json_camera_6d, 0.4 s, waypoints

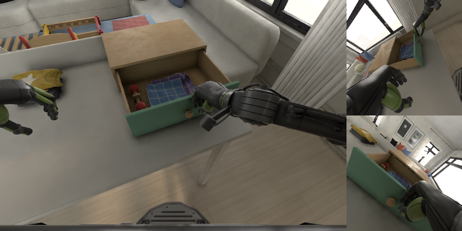R 85 -27 534, -13 37 92, -45 -85 28, 6, tips 15 35 124, 21 58 125, 4 55 124, -13 59 122, -28 61 109. L -312 15 379, 1 59 81, -65 62 -45, 42, tips 15 -19 124, 21 -75 125, 4 -75 126, -13 -76 122, -28 -77 109. Base. Head 0 54. Camera 1377, 0 -59 -81
{"right": {"position": [0.085, -0.027, 0.534], "rotation": [-0.882, 0.382, -0.276, -0.454, -0.846, 0.280], "gripper": 0.006, "thumb": [0.015, 0.035, 0.124], "index": [0.021, 0.058, 0.125], "middle": [0.004, 0.055, 0.124], "ring": [-0.013, 0.059, 0.122], "little": [-0.028, 0.061, 0.109]}, "left": {"position": [-0.312, 0.015, 0.379], "rotation": [0.763, 0.517, -0.387, -0.646, 0.619, -0.447], "gripper": 0.042, "thumb": [0.015, -0.019, 0.124], "index": [0.021, -0.075, 0.125], "middle": [0.004, -0.075, 0.126], "ring": [-0.013, -0.076, 0.122], "little": [-0.028, -0.077, 0.109]}, "base": [0.000, 0.000, 0.000], "head": [0.000, 0.942]}

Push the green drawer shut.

{"right": {"position": [0.081, -0.037, 0.544], "rotation": [-0.882, 0.382, -0.277, -0.455, -0.842, 0.289], "gripper": 0.011, "thumb": [0.015, 0.035, 0.125], "index": [0.021, 0.058, 0.125], "middle": [0.004, 0.063, 0.127], "ring": [-0.013, 0.058, 0.122], "little": [-0.028, 0.061, 0.109]}, "left": {"position": [-0.313, 0.016, 0.379], "rotation": [0.763, 0.516, -0.388, -0.646, 0.619, -0.448], "gripper": 0.042, "thumb": [0.015, -0.018, 0.124], "index": [0.021, -0.075, 0.125], "middle": [0.004, -0.076, 0.125], "ring": [-0.013, -0.076, 0.122], "little": [-0.028, -0.078, 0.109]}, "base": [0.000, 0.000, 0.000], "head": [0.000, 0.941]}
